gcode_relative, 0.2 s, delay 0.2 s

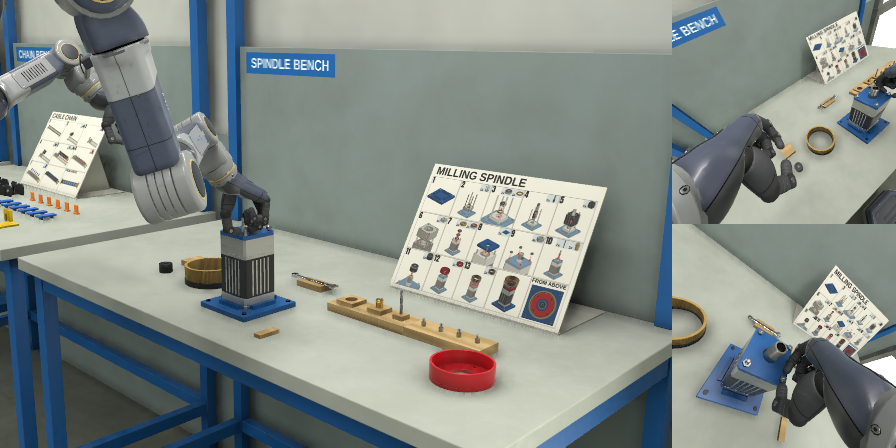R 479 -32 1011, 1 0 -100, 99 -13 1, 7, tips 17 31 107, 18 63 108, 6 43 74, -10 39 65, -22 39 59. L 462 352 1153, -8 -33 -94, -97 25 -1, 8, tips 18 -30 106, 18 -64 108, 6 -43 74, -10 -40 66, -21 -39 59. Base. Camera -478 -1222 1382, 70 68 -22, 70 -71 1

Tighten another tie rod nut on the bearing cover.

T1 G91 G1 X0.0 Y0.0 Z0.0 A0.0 B0.0 C0.0 S3.5
T1 M100 (thumb) -0.1 3.9 0.0
T1 M100 (index) 0.0 -4.8 0.1
T2 G91 G1 X0.0 Y0.0 Z0.0 A0.0 B0.0 C0.0 S8.6
